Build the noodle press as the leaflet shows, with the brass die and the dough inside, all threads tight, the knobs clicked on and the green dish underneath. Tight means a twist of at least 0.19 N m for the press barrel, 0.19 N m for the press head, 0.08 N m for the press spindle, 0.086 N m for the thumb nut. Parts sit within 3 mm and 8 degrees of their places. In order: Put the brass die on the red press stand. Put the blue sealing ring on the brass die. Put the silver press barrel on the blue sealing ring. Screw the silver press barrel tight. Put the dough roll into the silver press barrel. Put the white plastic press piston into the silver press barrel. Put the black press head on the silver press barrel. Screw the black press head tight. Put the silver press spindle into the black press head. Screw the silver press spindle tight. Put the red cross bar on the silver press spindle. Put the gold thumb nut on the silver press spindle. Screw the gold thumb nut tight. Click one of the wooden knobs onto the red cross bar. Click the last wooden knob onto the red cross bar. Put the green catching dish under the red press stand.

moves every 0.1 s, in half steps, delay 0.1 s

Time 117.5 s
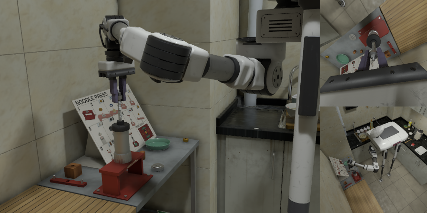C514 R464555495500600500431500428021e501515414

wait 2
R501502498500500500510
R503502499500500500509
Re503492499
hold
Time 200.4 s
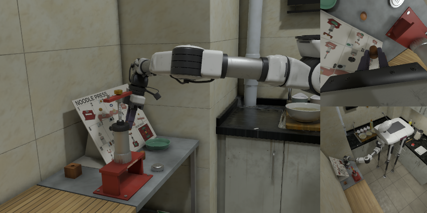C514 R464591540472596490536501407022e517523465

R497372476
R495378458
R494386442
R490398423
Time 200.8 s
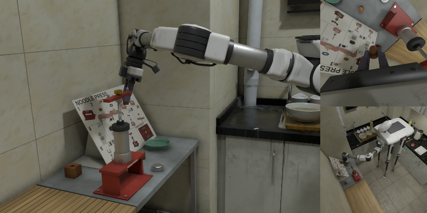C514 R463564536472596490536501407022e520510461

R486410408
R483426394
R483438387
R484446382
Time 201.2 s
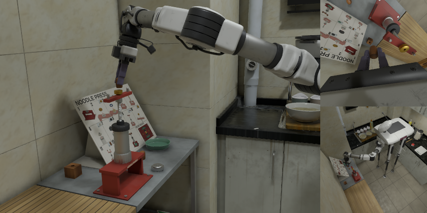C514 R460544514473596490536501407022e524501447

R484450382
R483458384
R484472392
R489498427
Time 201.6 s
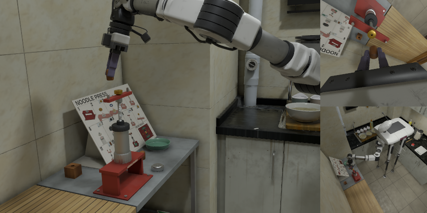C514 R457534490473596490536501407022e531497432

R495520468
R499524494497500501500
R500514500
hold
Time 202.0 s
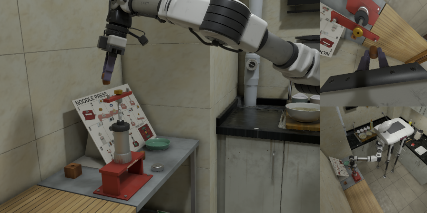C514 R456537484473596489536500407022e534498426

hold
hold
hold
R502512494
R504524491
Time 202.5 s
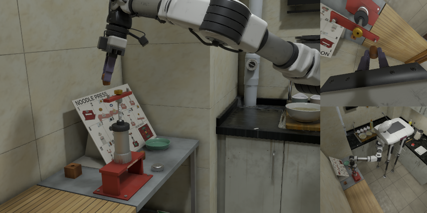C514 R456537483473596489536500407022e534498426

R505528489
R503524492
R501520496
R500518500
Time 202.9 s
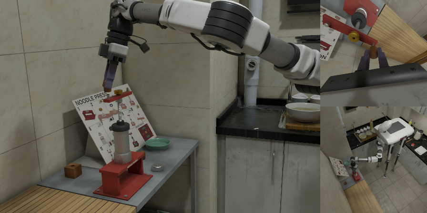C514 R457542481473596489536500407022e534500423

R500516500
R500514500
R500510500
hold
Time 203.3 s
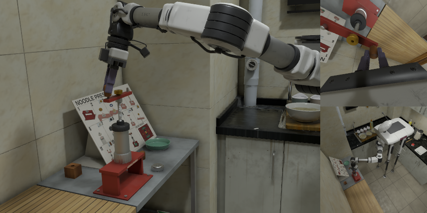C514 R457545481473596489536500407022e534501422

R500500500
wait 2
R500504500
R500510500
R500514500
R500514500
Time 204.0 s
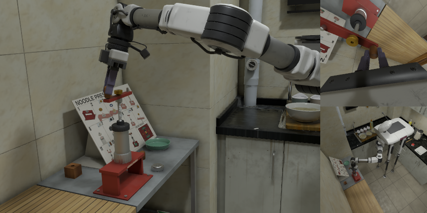C514 R457547481473596489536500407022e534502422

R500518500
R500520500
R498522499
hold
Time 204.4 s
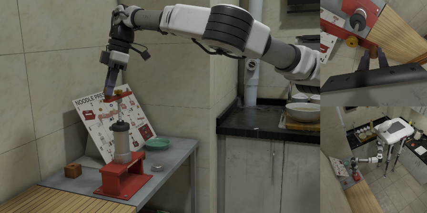C514 R457547481471595489536500407022e534502421

R499514502
R499506502
R499500502
R500494500
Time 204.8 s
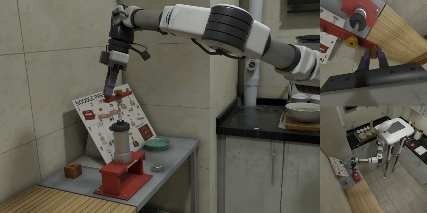C514 R457547481472595489536500407022e534502421

R500492500
hold
hold
R500492500502500501513
hold
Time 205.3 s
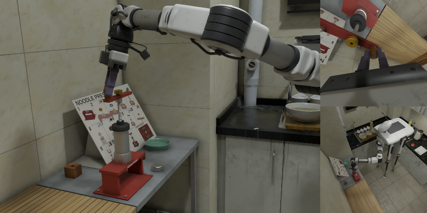C514 R457547481473596489535500407022e534502422

hold
hold
hold
hold
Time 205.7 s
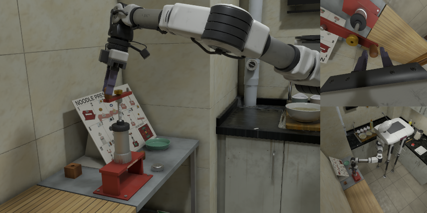C514 R457546481472596490536500407035e534502422

hold
hold
hold
R500484500
R499464502
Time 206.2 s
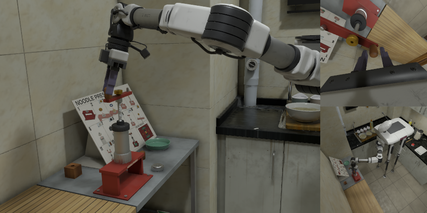C514 R457546481472596490536501407035e534502421

R502432508
R508414520499498497504
R518430556502500494500
R524464592504500491500
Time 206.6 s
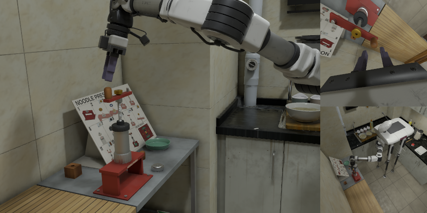C514 R457534483473596490536500407035e534496425

R529506612505500486500
R532530616505500486500
R533542615505500486500
R533542615505500486500
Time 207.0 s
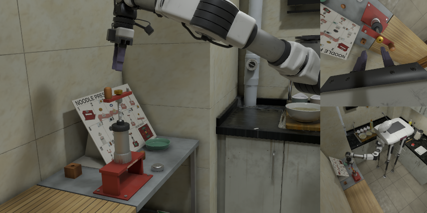C514 R463532504481598493536500407039e529495440

R531548614506500487500
R531556611506500487500
R529570600506500487500
R527580591505500489500
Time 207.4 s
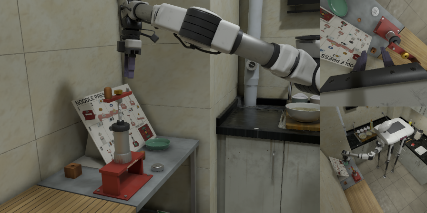C514 R470542527491600496536500407039e523501455

R522592578504500491500
R517602567503500492500
R512612550503500495500
R509618536502500497500
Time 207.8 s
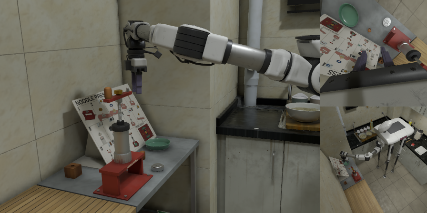C514 R474558543498600498536499407039e519511467

R505622521
R504622512
R501624503
R500622500
